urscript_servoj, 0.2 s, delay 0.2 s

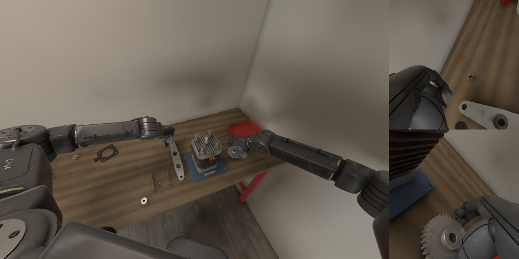R joints 69 37 -93 91 58 -39 24, 563 -85 860, 0 0 -100, 76 65 0, 61, tips 13 2 105, 20 76 106, 5 75 105, -8 34 52, -17 33 47. L joints 69 63 -89 116 39 -57 64, 510 235 910, 0 0 -100, -100 8 0, 24, tips 13 -13 91, 14 -65 91, 5 -36 62, -9 -34 55, -18 -33 50. Torso joints 756. Base. Camera 133 20 1427, 67 16 -72, 23 -97 0
servoj([1.2124, 0.6531, -1.6283, 1.5803, 1.0183, -0.6884, 0.4105]) # right
rq_move(62) # right
set_thumb([0.013, 0.002, 0.105]) # right
set_index([0.020, 0.076, 0.106]) # right
set_middle([0.005, 0.075, 0.105]) # right
set_ring([-0.008, 0.034, 0.052]) # right
set_little([-0.017, 0.033, 0.047]) # right
servoj([1.2020, 1.0976, -1.5590, 2.0241, 0.6886, -0.9972, 1.1139]) # left
rq_move(178) # left
set_thumb([0.013, -0.013, 0.091]) # left
set_index([0.014, -0.065, 0.091]) # left
set_middle([0.005, -0.036, 0.062]) # left
set_ring([-0.009, -0.034, 0.055]) # left
set_little([-0.018, -0.033, 0.050]) # left
set_torso([0.756])
set_base([0.000, 0.000, 0.0000])

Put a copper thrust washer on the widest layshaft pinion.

servoj([1.4046, 0.7104, -1.5647, 1.7566, 1.1111, -0.9087, 0.5413]) # right
rq_move(107) # right
set_thumb([0.013, 0.021, 0.104]) # right
set_index([0.020, 0.067, 0.105]) # right
set_middle([0.005, 0.066, 0.104]) # right
set_ring([-0.008, 0.034, 0.049]) # right
set_little([-0.018, 0.034, 0.044]) # right
servoj([1.3325, 0.8553, -1.5059, 1.6814, 0.8991, -1.0269, 0.9184]) # left
set_thumb([0.014, -0.013, 0.091]) # left
set_index([0.014, -0.065, 0.092]) # left
set_ring([-0.009, -0.033, 0.055]) # left
set_torso([0.757])
